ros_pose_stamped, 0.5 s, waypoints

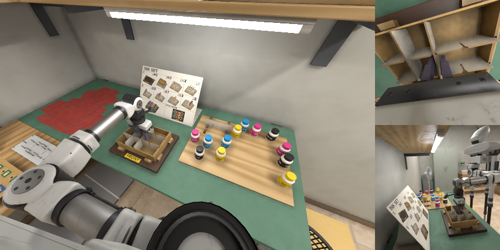R 635 351 66, -1 1 -100, -18 -98 -1, 17. Base. Head 14 46. Camera 248 19 623, 68 17 -72, 24 -97 0
pose: {position: {x: 0.6349, y: 0.3511, z: 0.0657}, orientation: {x: -0.996, y: 0.091, z: 0.004, w: 0.003}}
gripper: {position: 0.0175}
base: {forward: 0.0000, left: 0.0000, turn_left: 0.000}
head: {pan: 0.240, tilt: 0.799}

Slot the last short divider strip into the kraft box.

pose: {position: {x: 0.6543, y: 0.3165, z: 0.1155}, orientation: {x: -0.991, y: 0.136, z: 0.003, w: 0.004}}
base: {forward: 0.0000, left: 0.0001, turn_left: 0.000}
